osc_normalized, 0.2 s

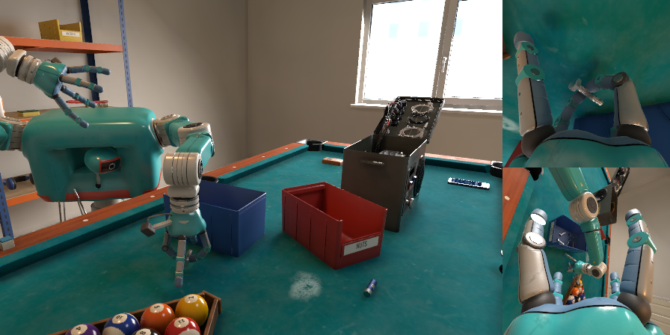R 448 116 375, -19 87 -45, 88 36 31, 126, tips 0 -73 123, 72 0 123, 0 72 123, -72 0 123. L 662 323 30, 0 -1 -100, -19 -98 1, 6, tips 0 9 111, 86 0 117, 0 -10 111, -87 0 116. Camera 1338 349 433, -95 17 -27, 17 99 0

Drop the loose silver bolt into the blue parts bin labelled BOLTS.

[0.000, 0.000, 0.000, 0.000, 0.000, 0.000, -1.00, 0.000, 0.000, 0.000, 0.000, 0.000, 0.000, 0.000, 0.000, 0.000, 0.000, 0.000, 0.000, -0.003, 0.002, 0.032, 0.000, 0.000, 0.000, 1.00, 0.000, 0.000, 0.000, 0.000, 0.000, 0.000, 0.000, 0.000, 0.000, 0.000, 0.000, 0.000]
